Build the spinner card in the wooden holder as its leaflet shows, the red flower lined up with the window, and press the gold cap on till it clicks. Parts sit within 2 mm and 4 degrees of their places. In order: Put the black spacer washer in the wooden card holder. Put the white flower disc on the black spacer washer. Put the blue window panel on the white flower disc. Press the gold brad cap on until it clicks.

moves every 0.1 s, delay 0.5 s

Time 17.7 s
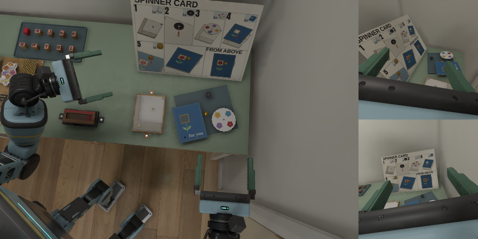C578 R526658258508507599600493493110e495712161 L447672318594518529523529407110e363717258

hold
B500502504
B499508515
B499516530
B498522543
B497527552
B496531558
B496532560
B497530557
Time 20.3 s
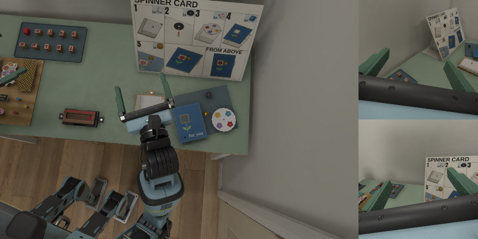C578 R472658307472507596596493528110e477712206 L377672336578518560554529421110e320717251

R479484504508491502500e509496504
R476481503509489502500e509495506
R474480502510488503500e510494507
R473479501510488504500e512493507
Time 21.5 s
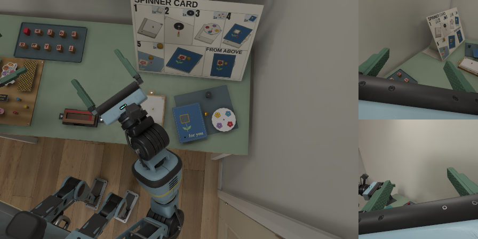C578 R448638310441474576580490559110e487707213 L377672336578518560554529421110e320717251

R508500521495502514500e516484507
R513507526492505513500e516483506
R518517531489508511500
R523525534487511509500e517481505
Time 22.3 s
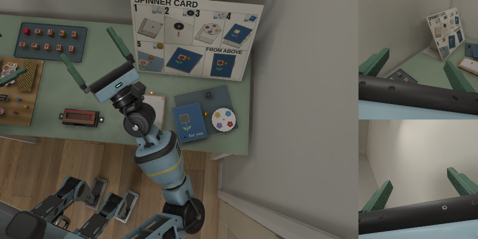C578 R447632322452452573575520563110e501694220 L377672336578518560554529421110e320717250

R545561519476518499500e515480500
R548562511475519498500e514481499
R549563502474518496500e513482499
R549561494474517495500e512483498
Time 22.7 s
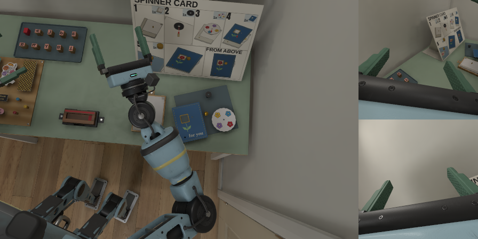C578 R463651339478473594584544532110e510684221 L377672336578518560554529421110e320717250

R550557487474517495500e510483498
R547553481475515495500e509485497
R544548477477514495500e508487497
R540542473478513496500e507488497
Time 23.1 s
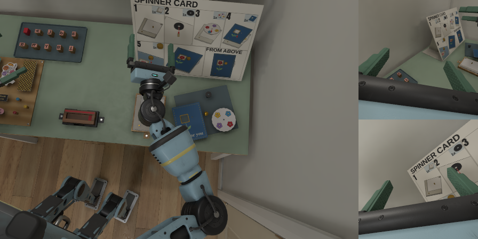C578 R484679344505510599589545491110e516676221 L377672336578518560554528421110e320717251

R536535472480511496500e506488497
R532530472482509496500e505490497
R526525474484508497500e504493498
R521519478487507498500e504494499
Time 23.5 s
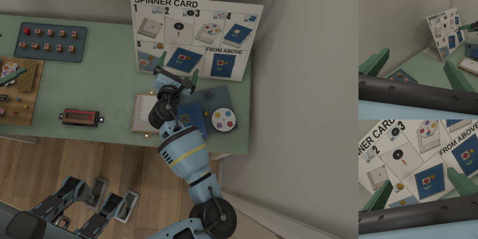C578 R502700337527540587586531460110e519671220 L377672336578518560554529421110e320717251

R517514482490506499500e503495499
R512509486492504499500
R507505491495502499500
hold
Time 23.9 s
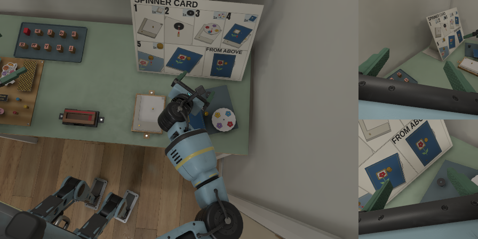C578 R519716323543563565579509439110e522666218 L377672336578518560554529421110e320717250

hold
R500503502500500500460
R501505504500500500460
R503509506500500500460
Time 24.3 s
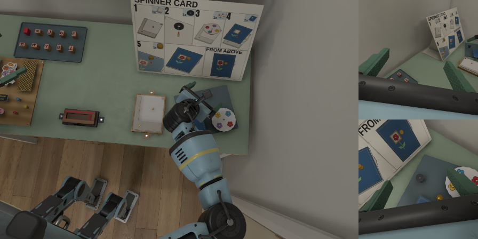C578 R524721317548569555575501434110e523664217 L377672336578518560554529421110e320717251

R504512508500500500460
R503514508500500500460
R504514508500500500465
R504514509
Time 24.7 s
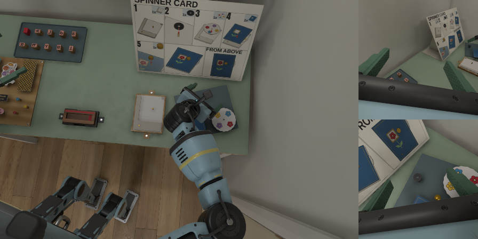C578 R524722317548569554575500433100e523665217 L377672336578518560554529421110e320717251

R503513508
R502513506
R502511503
R501508501
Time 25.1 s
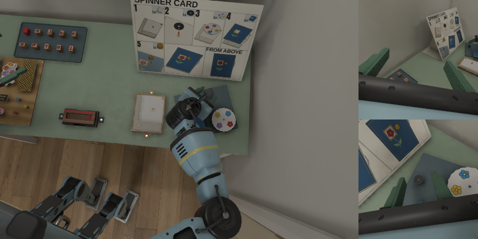C578 R526728321548569554575500433036e520668221 L377672336578518560554529421110e320717251

R500504501
R500502500
hold
R500500500
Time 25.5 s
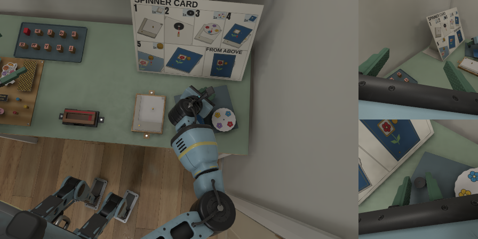C578 R527734324548569554575500433029e518670224 L377672336578518560554529421110e320717251

hold
R500499500500500500497
hold
R500500500500500500497
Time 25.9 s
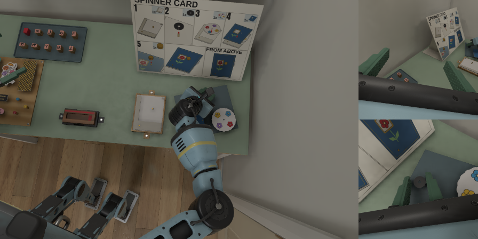C578 R527735324548569554575500433029e518671224 L377672336578518560554529421110e320717251

hold
R500500500500500500497
hold
R500500500500500500497
hold
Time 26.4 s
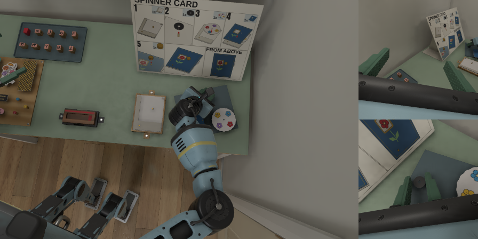C578 R527735324548569554575500433023e518671224 L377672336578518560554529421110e320717251

hold
R500500500500500500512
hold
hold
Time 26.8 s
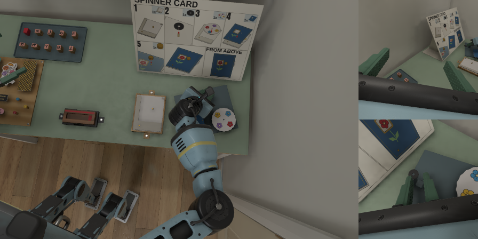C578 R528735324548569553575500433018e518671224 L377672336578518560554529421110e320717251

hold
R500499500
R500497500
R500494500499499501500
R500493499498499503500
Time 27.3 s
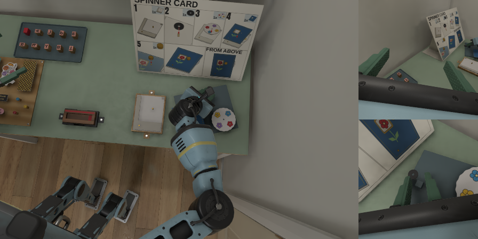C578 R528735324548569553574500433030e518671224 L377672336578518560554529421110e320717251

R500493498495498504500
R500495497491496506500
R500497497489494509500
R501499496487494510500
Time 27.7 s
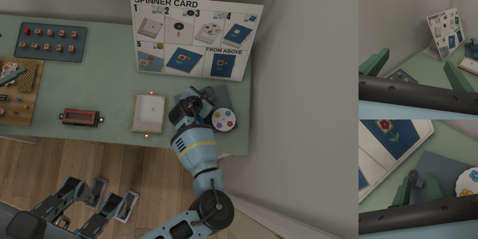C578 R527734324548570553575500433030e518670224 L377672336578518560554529421110e320717251

R500500495486494510500
R499500495486493510500
R499500495486493509500
R499500496486493509500
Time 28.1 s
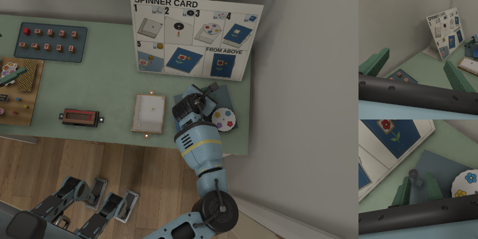C578 R527731323537580547579500438030e520665224 L377672336578518560554529421110e320717251

R499500495485493508500
R498500492485494508500
R497500491485494507500
R497500491486494506500
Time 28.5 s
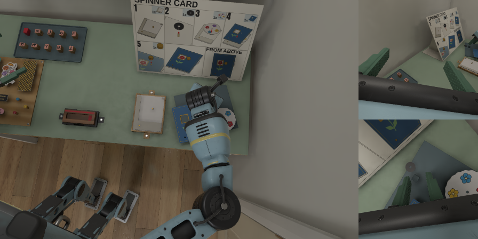C578 R527731321522591534584500445030e520662227 L377672336578518560554529421110e320717251

R497500493489495505500
R499500495493497504500
R499500497496499502500
R500499499
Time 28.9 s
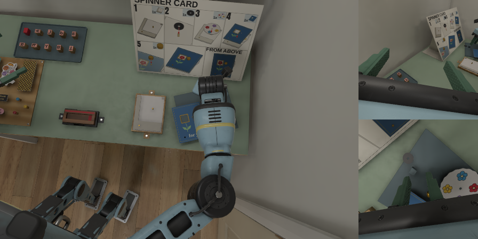C578 R527731318508599515589500454030e517660234 L377672336578518560554529421110e320717251

hold
hold
hold
hold
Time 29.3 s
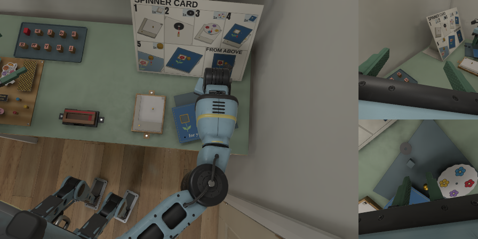C578 R526731315500600501592501460030e513659241 L377672336578518560554529421110e320717251

B501500500
B509502500
B523504500
B532506500
B531506500
B518504500
hold
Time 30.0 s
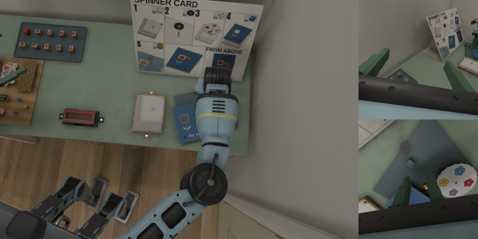C578 R526731315500600500592500460030e513659243 L377672336578518560554529421110e320717252

hold
hold
hold
hold
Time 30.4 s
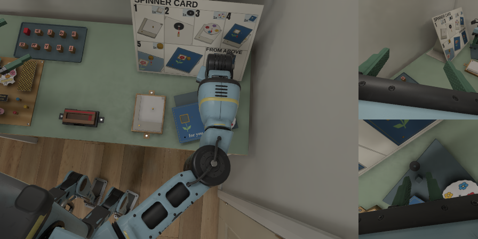C578 R528732329500600500592500460030e515659255 L380672350578519560554528421110e322717264

hold
hold
R500503500
R500508502
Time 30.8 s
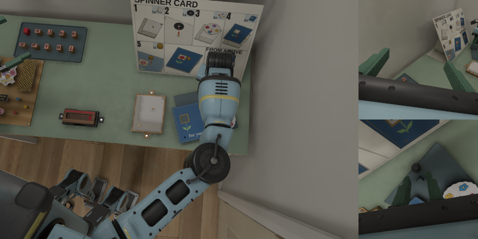C578 R528731327500600501592500460030e515659254 L379671348578518560554529421110e322717263

R500513503
R500516503
R500515502
R500511501
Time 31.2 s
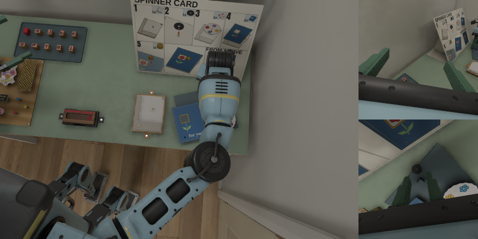C578 R528731328500600500592500460030e515659254 L379672348578518560554529421110e322717263

R500507500
R500505500
hold
hold
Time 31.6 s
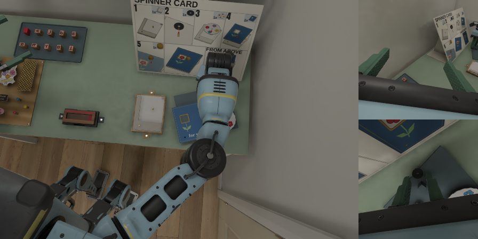C578 R528737329500600500592500460030e511662257 L379672349578518560554529421110e322717263

hold
hold
R500501500500500500497
hold
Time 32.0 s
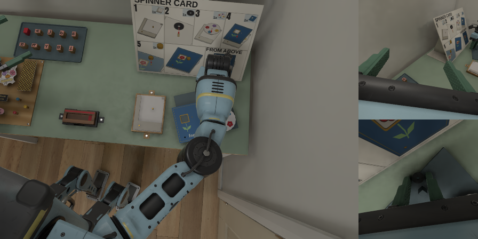C578 R528740329500600500592500460030e510663257 L379672349578518560554529421110e322717263

hold
R500501500500500500497
hold
R500501500500500499497
hold
R500501500500500500497
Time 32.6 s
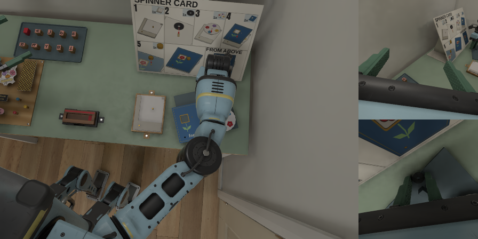C578 R528740329500600500592500460027e510663257 L379672349578518560554529421110e322717263

hold
hold
R501499500499500500497
R500497500
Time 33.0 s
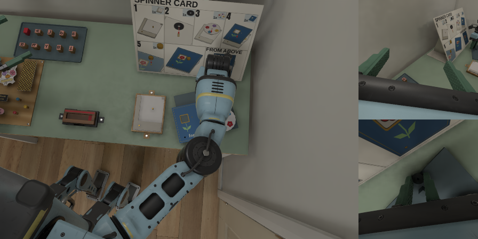C578 R528740329500600500592500460022e510663257 L379672349578518560554529421110e322717263

R500492500
R499487500
R494483498
R487482495
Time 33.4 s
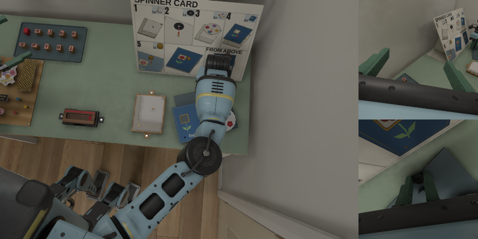C578 R528740329500600500592500460022e510663257 L379672349578518560554529421110e322717263

R477485491
R469489488
R461495485500500500500
R456499483e509500486
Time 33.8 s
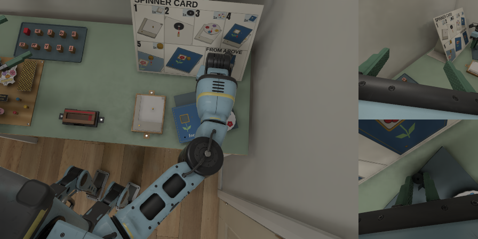C578 R528736329500600500592500460022e512662257 L379672349578518560554529421110e322717263

R453501482
R453500482
R453501482500500501500
R454501482
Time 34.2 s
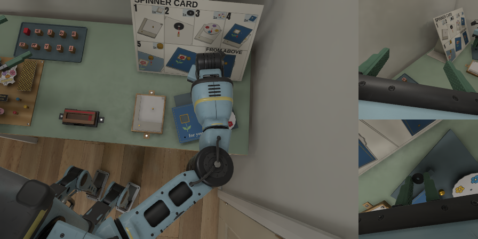C578 R516729325500600500592500460022e518660248 L379672349578518560554529421110e322717263

R456502483
R460504485
R469506489
R479506492
